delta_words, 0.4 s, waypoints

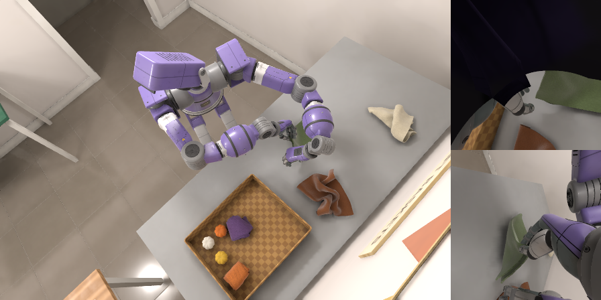R 68 1164 588, 38 88 -28, 45 9 89, 0, tips 19 43 122, 21 59 126, 5 57 125, -13 52 122. L 89 1197 489, 4 100 -1, 98 -4 -17, 29, tips 15 -25 125, 21 -69 125, 4 -69 125, -12 -69 122. Base. Camera 1311, -17 89 42, 98 19 0

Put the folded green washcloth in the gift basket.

R right 0 open 1t499514494i499488496m500495497r500500500 L left 15 down 20 away 5 cw 5 tipright 3 close 1t500500500i500500500m500500500r500499500 B500500500
